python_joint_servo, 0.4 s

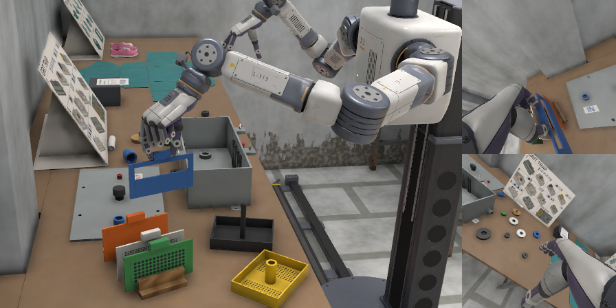R joints -10 57 49 124 70 -100 7, 380 -481 217, 0 0 -100, 100 0 0, 96, tips 15 -12 123, 21 106 124, 4 106 125, -13 107 122, -28 104 102. L joints 86 44 -71 75 55 -79 47, 713 328 230, 0 0 -100, -95 -31 -1, 21, tips 15 -22 124, 14 -71 125, 6 -45 63, -10 -42 56, -22 -42 51. Torso joints 655. Base. Camera 792 1525 752, -17 -90 -40, -98 18 3
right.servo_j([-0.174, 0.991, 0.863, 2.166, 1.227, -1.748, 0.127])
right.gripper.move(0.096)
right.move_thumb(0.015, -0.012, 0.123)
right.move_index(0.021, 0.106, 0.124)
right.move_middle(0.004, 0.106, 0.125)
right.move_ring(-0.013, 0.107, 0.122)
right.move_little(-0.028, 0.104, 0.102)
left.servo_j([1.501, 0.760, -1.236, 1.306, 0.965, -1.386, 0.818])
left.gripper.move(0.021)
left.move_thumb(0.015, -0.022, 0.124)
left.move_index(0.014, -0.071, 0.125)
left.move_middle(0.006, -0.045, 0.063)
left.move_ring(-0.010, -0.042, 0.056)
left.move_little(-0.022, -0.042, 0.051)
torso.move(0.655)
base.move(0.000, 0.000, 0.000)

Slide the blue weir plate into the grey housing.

right.servo_j([-0.174, 0.991, 0.863, 2.166, 1.226, -1.747, 0.126])
left.servo_j([1.481, 0.733, -1.234, 1.579, 0.933, -1.528, 1.036])
left.gripper.move(0.005)
left.move_thumb(0.016, -0.047, 0.117)
left.move_index(0.018, -0.046, 0.117)
left.move_ring(-0.010, -0.043, 0.055)
left.move_little(-0.021, -0.042, 0.051)
